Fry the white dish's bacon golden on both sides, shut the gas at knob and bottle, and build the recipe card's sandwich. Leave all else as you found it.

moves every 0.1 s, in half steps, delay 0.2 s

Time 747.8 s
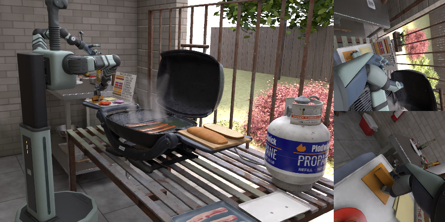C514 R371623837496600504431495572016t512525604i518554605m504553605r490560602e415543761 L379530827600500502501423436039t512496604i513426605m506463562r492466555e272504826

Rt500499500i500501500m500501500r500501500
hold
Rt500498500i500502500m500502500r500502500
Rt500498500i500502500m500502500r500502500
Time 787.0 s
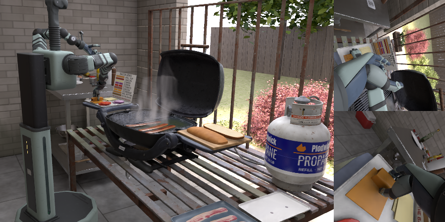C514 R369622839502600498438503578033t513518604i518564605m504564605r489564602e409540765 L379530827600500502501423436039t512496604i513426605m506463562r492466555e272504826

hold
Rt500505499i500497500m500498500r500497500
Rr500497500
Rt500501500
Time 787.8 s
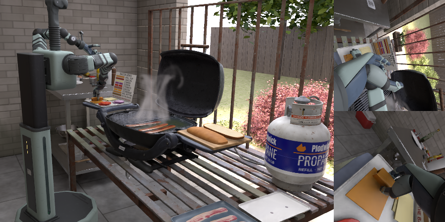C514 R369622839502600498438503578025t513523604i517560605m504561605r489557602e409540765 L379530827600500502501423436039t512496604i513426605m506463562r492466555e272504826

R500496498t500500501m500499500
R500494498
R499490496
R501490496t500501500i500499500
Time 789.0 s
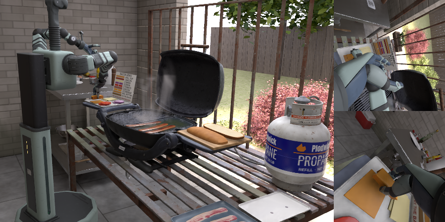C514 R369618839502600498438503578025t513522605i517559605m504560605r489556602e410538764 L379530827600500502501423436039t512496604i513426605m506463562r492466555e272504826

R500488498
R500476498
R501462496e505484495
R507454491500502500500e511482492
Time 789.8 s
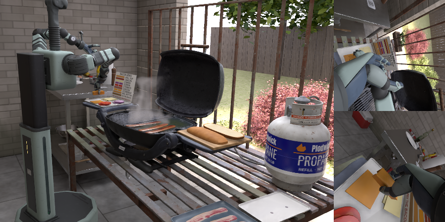C514 R377608835502600498445503583025t513522605i517559605m504560605r489556602e418530758 L379530827600500502501423436039t512496604i513426605m506463562r492466555e272504826

R598492441500536500500
R596492441500538500500e560496433
R594494444500538500500
R594494444500536500500
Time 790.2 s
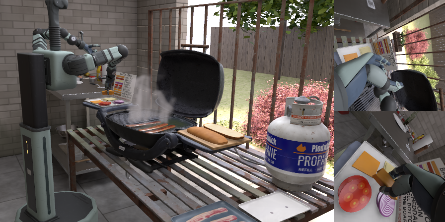C514 R398606823501600498470502596025t513522605i517559605m504560605r489556602e432527743 L379529827600500502501423436039t512496604i513426605m506463562r492466555e272504826

R596492443500536500500
R596492441500536500500
R596492441500536500500
R596492443502536500500e527504431
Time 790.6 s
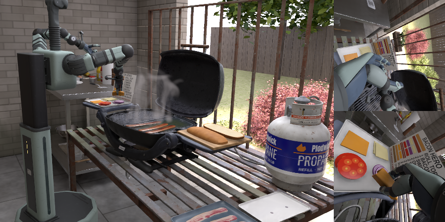C514 R418605811500600499498501600025t513522605i517559605m504560605r489556602e441525728 L379530827600500502501423436039t512496604i513426605m506463562r492466555e272504826

R594494444502538500500e523508433
R596494441500538498500e516504440
R596492443500536498500e512502441
R594492444500536500500
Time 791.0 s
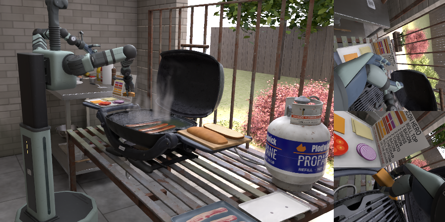C514 R442603797500600499529501596025t513522605i517559605m504560605r489556602e446526713 L379529827600500502501423436039t512496604i513426605m506463562r492466555e272504826

R592492444500536500500
R588492447500534500500
R572494457502528498500
R552496469500520498500
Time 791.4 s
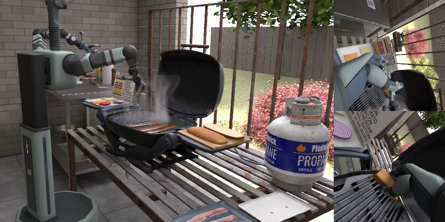C514 R462602785500600500553500585025t513522605i517559605m504560605r489556602e447526701 L379529827600500502501423436039t512496604i513426605m506463562r492466555e272504826

R526496484500512500500
R505496495500504500500
R498498498
hold
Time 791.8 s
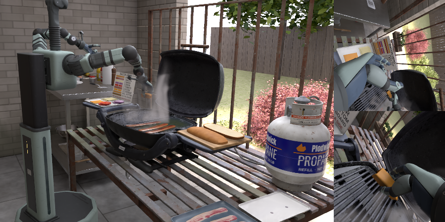C514 R467602782500600500559500581025t513522605i517559605m504560605r489556602e448526698 L379529827600500502501423436039t512496604i513426605m506463562r492466555e272504826

hold
hold
R496498501
hold
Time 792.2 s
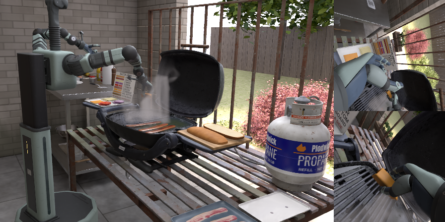C514 R467602782500600500559500581025t513522605i517559605m504560605r489556602e447526699 L379529827600500502501423436039t512496604i513426605m506463562r492466555e272504826

R496498501
hold
hold
hold
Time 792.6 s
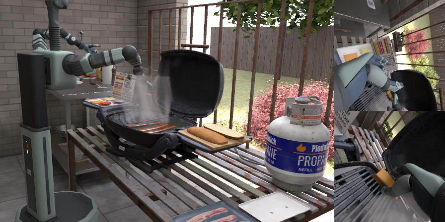C514 R467602783500600500559500581025t513522605i517559605m504560605r489556602e447526699 L379529827600500502501423436039t512496604i513426605m506463562r492466555e272504826

B500498499
B501493497
B503485494
B504477491
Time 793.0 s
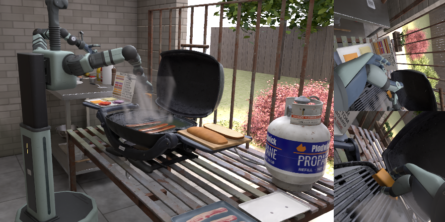C514 R467601782500600500559500581025t513522605i517559605m504560605r489556602e448526698 L380530827600500502501423436039t512496604i513426605m506463562r492466555e273504826

B505469488
B506463486
B507456483
B507451481
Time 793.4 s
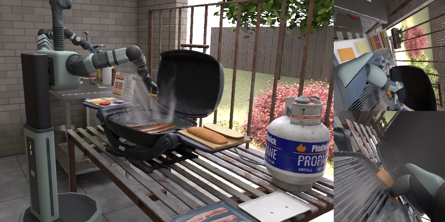C514 R481602770500600500562500579025t513522605i517559605m504560605r489556602e458526687 L395530818600500499499423436039t512496604i513426605m506463562r492466555e288504821

B508446479
B509442477
B510438476
B510436475
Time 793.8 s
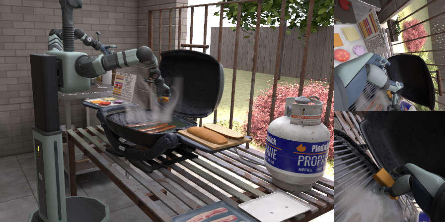C514 R506601744500600500567500574025t513522605i517559605m504560605r489556602e476526665 L424530797600500491494423436039t512496604i513426605m506463562r492466555e314504810

B509435474
B509435474
B510435474
B510436475
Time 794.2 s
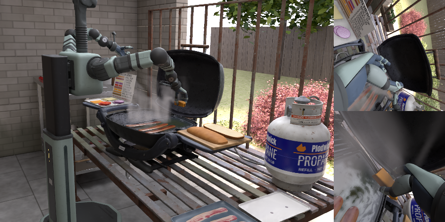C514 R529602717500600500572500569025t513522605i517559605m504560605r489556602e495526638 L451530776599500485490423437039t512496604i513426605m506463562r492466555e344504795

B509439476
B508442477
B508447479
B508452481
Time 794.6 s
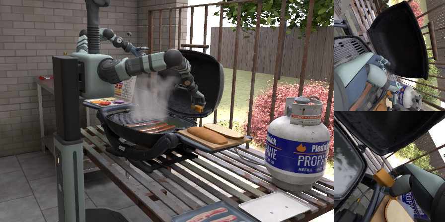C514 R551602686500600500577500564025t513522605i517559605m504560605r489556602e511526610 L477530751597500477485423438039t512496604i513426605m506463562r492466555e373504778

B507458484
B506464486
B505470488
B503478491
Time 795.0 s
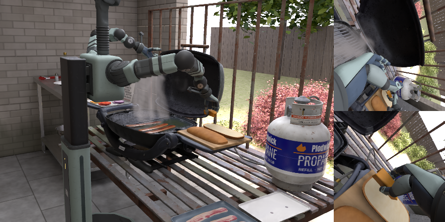C514 R566602662500600500581500559025t513522605i517559605m504560605r489556602e521526590 L496529731596500472482423438039t512496604i513426605m506463562r492466555e391505765

B502486495
B501494498
hold
hold
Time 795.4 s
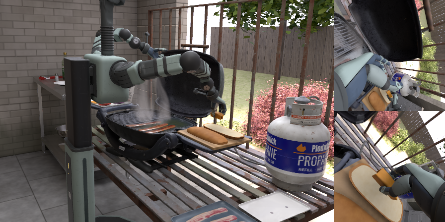C514 R570602656500600500582500558025t513522605i517559605m504560605r489556602e524526583 L501529725596500470481423439039t512496604i513426605m506463562r492466555e398505760

hold
hold
hold
hold
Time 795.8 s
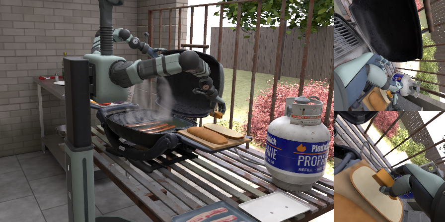C514 R569602657500600500581500558025t513522605i517559605m504560605r489556602e524526583 L500530726596500470481423439039t512496604i513426605m506463562r492466555e398504760

hold
hold
hold
hold
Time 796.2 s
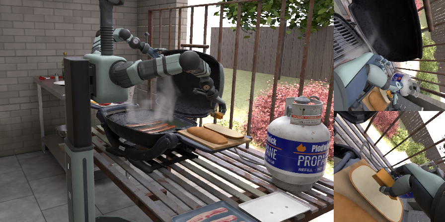C514 R569602656500600500582500558025t513522605i517559605m504560605r489556602e524526583 L500529726596500470481423439039t512496604i513426605m506463562r492466555e398504760

hold
R501518504
R502538510502502498500
R501546508
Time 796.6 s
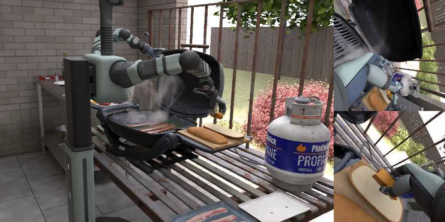C514 R569603657500600500581500558025t513522605i517559605m504560605r489556602e525527584 L500529726596500470481423439039t512496604i513426605m506463562r492466555e398504760

R499542506502502498500
R498534502
R498526498
R498514498
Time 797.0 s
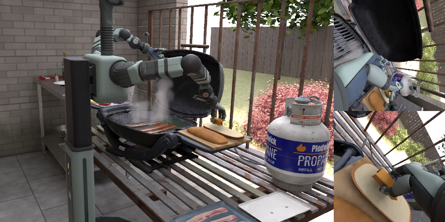C514 R570612658501600501582498557025t513522605i517559605m504560605r489556602e526531586 L501530726596500470481423439039t512496604i513426605m506463562r492466555e398504760

hold
hold
R498500498
R498504498
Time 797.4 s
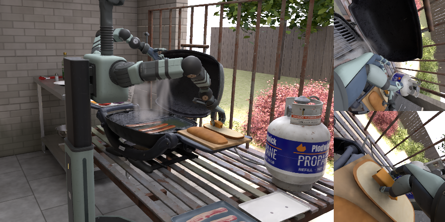C514 R570614658502600501582498557025t513522605i517559605m504560605r489556602e527532587 L500529726596500470481423439039t512496604i513426605m506463562r492466555e398504760

R499508496
R499506496
hold
hold
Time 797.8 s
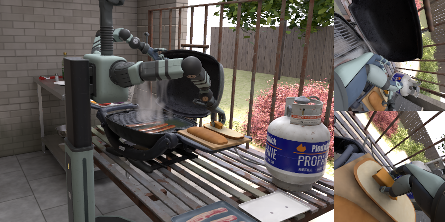C514 R570616658502600501582498557025t513522605i517559605m504560605r489556602e527533587 L500529726596500470481423439039t512496604i513426605m506463562r492466555e398504760

hold
R498500500t500500499i500501500r500501500
R500502502t500496500i500504500m500503500r500505500
R500504502t500491500i500507500m500506500r500510500
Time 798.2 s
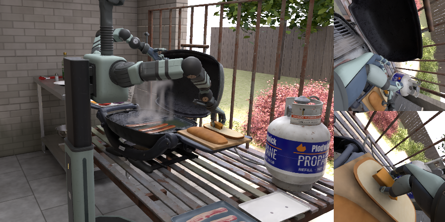C514 R570616658502600501582498557025t513522605i517559605m504560605r489556602e527533587 L500529726596500470481423439039t512496604i513426605m506463562r492466555e398504760

Rt500490500i500507500m500507500r500511500
R498502498
Rt500495500
Rt499497500
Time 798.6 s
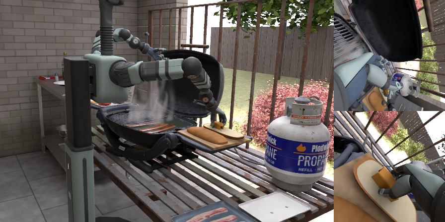C514 R570617658502600501582498557041t513513605i517567606m504567605r489567602e527533587 L500530726596500470481423439039t512496604i513426605m506463562r492466555e398504760

Rt499497500
hold
hold
hold
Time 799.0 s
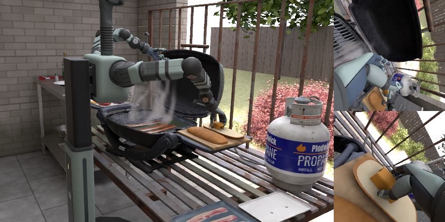C514 R570617658501600501582498557045t513510605i517567606m504567605r489568602e527533587 L500529726596500470481423439039t512496604i513426605m506463562r492466555e398504760

R498502498
R498504498
R498498498t500500499
Rt500501500
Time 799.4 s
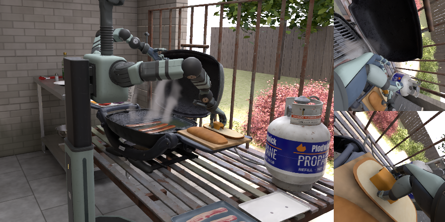C514 R570617658501600501582498557045t512509605i517567606m504567605r489568602e527533587 L500529726596500470481423439039t512496604i513426605m506463562r492466555e398504760

hold
hold
Rt500502500
hold
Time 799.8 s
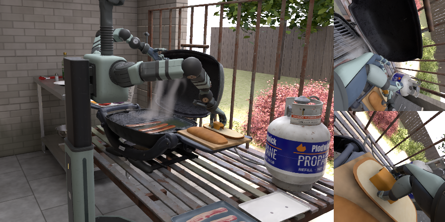C514 R570617658501600501582498557045t512510604i517568606m504567605r489568602e527533587 L500529726596500470481423439039t512496604i513426605m506463562r492466555e398504760

Rt500501500i500501500m500502500r500502500
R500498500t500496500i500505500m500505500r500505500
Rt501492500i500508500m500508500r500508500
Rt501487500i500511500m500511500r500510500
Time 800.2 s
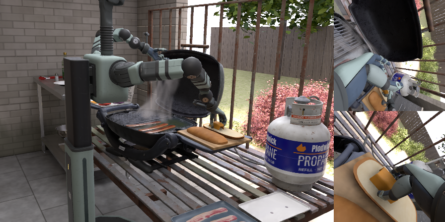C514 R570617658501600501582498557046t512510604i517569606m504569605r489570602e527533587 L500529726596500470481423439039t512496604i513426605m506463562r492466555e398504760

Rt500487500i500511500m500511500r500511500
Rt500489500i500510500m500512500r501512500
R498498498t500490499i500510499m500511500r501511500
Rt500491497i500510497m500512498r500511498
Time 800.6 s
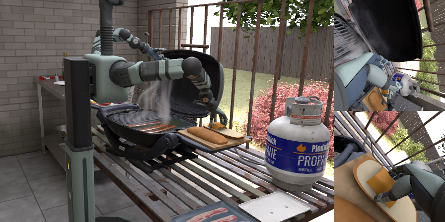C514 R571617658502600501582498557078t513494604i517584606m504584606r489584603e527533587 L500529726596500470481423439039t512496604i513426605m506463562r492466555e398504760

Rt500491496i500509496m500510497r500510496
Ri500507496
Ri500505497m500503498
Rm500501499
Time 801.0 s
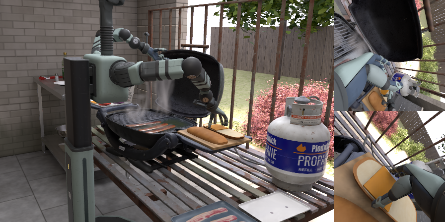C514 R571617658501600501582498557080t513485601i517591603m504594603r489595599e527533587 L500529726596500470481423439039t512496604i513426605m506463562r492466555e398504760

hold
hold
hold
hold
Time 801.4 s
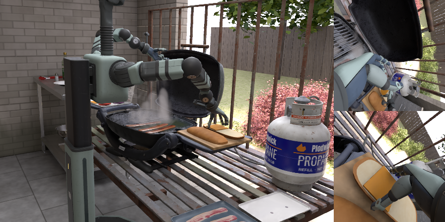C514 R571617658501600501582498557080t513484600i517592603m504595602r490596599e527533587 L500529726596500470481423439039t512496604i513426605m506463562r492466555e398504760

hold
hold
hold
hold
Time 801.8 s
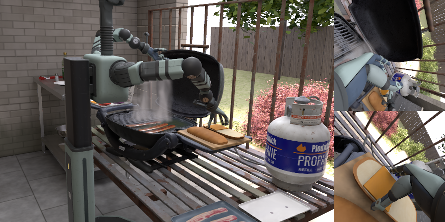C514 R571617658501600501582498557080t513484600i517592603m504595602r490596599e527533587 L500529726596500470481423439039t512496604i513426605m506463562r492466555e398504760

R498478500
R494460503500496500500
R480458514500488500500
R464466526500478500500
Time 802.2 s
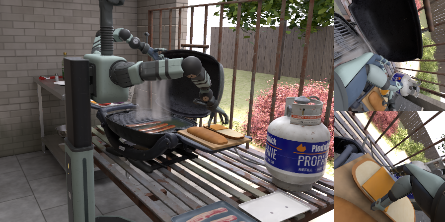C514 R570612659501600501581498559080t513484600i517592603m504595602r490596599e527531587 L501530726596500470481423439039t512496604i513426605m506463562r492466555e398504760

R454476538500470500500
R450486543500466500500
R448490543500464500500
R448490541500464500500
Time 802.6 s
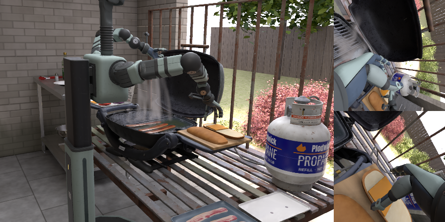C514 R560607667501600501566498575080t513484600i517592603m504595602r490596599e526528588 L500529726596500470481423439039t512496604i513426605m506463562r492466555e398504760

R446490542500466500500e505502515
R446488542502466500500e503498520
R448490541500466502500e504496524
R452490539500468500500
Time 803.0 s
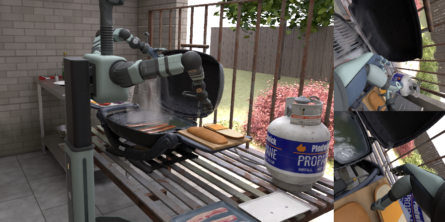C514 R549605676501600502543498590080t513484600i517592603m504595602r490596599e527527591 L500530726596500470481423439039t512496604i513426605m506463562r492466555e398504760

R463492531500474500500
R473494521500482500500
R486496511502490500500
hold
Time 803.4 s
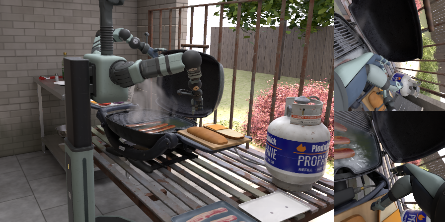C514 R542604682501600501528498596080t513484600i517592603m504595602r490596599e527526596 L500530726596500470481423439039t512496604i513426605m506463562r492466555e398504760

hold
hold
hold
hold
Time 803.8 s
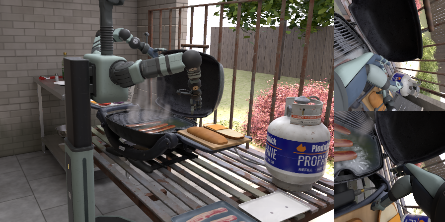C514 R542604683501600502526498596080t513484600i517592603m504595602r490596599e527526596 L500529726596500470481423439039t512496604i513426605m506463562r492466555e398504760

R498498498 B500502502
B501506509
B502513518
B503521528
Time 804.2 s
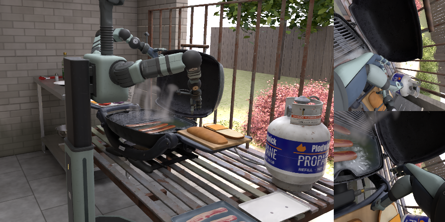C514 R541604686500600503525497597080t513484600i517592603m504595602r490596599e527526598 L499529728596500472482423438039t512496604i513426605m506463562r492466555e397504761

R495498507498500500500 B503528538
B504534547
B504539554
B505544561
